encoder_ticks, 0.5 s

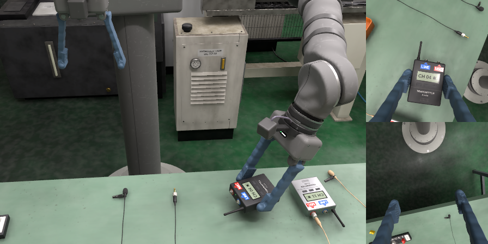R joints 108 34 -95 117 -109 107 -124, 426 -98 1060, 0 0 -100, 15 99 0, 115. L joints 86 31 -98 52 -87 79 -83, 709 211 901, 9 -41 -91, -97 -24 1, 63. Camera 1151 -8 1447, -77 12 -62, 15 99 1
3273,2440,971,3376,808,3267,636,115,3023,2397,929,2640,1061,2945,1101,63

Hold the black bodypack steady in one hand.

3175,2325,986,3196,696,3268,1234,44,3025,2514,989,2876,1084,2743,1634,53
